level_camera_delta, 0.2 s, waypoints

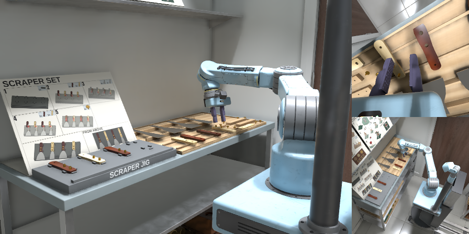R 163 293 1379, 15 95 -27, -84 -2 -55, 32. Base. Camera 363, 0 20 98, 100 0 0

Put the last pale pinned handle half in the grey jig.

R527508524505475502500
